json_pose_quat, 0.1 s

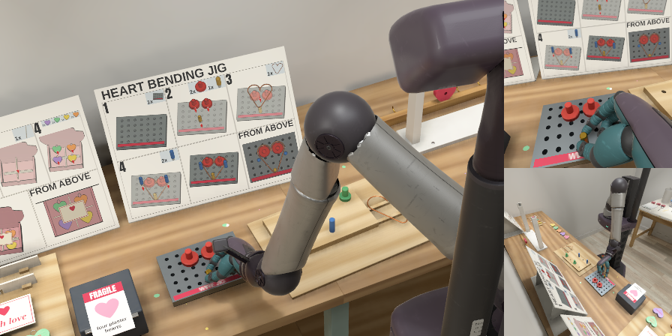R 406 448 43, 17 65 -75, 97 -25 0, 1, tips 15 35 125, 16 59 125, 6 44 73, -10 40 65, -21 39 58. Camera -531 434 1197, 72 -7 -69, -17 -98 -8
{"arm": {"position": [0.406, 0.448, 0.043], "rotation": [0.219, -0.739, -0.571, -0.281], "gripper": 0.001, "thumb": [0.015, 0.035, 0.125], "index": [0.016, 0.059, 0.125], "middle": [0.006, 0.044, 0.073], "ring": [-0.010, 0.040, 0.065], "little": [-0.021, 0.039, 0.058]}}

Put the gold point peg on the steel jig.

{"arm": {"position": [0.406, 0.448, 0.040], "rotation": [0.219, -0.739, -0.572, -0.281], "gripper": 0.000, "thumb": [0.015, 0.037, 0.124], "index": [0.016, 0.058, 0.125], "middle": [0.006, 0.043, 0.073]}}
